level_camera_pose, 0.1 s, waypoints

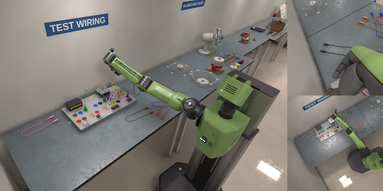R -153 754 1274, -41 69 60, 89 44 10, 14, tips 15 26 124, 15 67 125, 6 43 74, -10 40 66. Base. Camera 957, 5 61 79, 100 -9 0
R462688569459569560589544510014t500500500i500500500m500500500r500500500 B500500500

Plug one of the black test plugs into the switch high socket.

R462688569459568560589544511014 B500500440
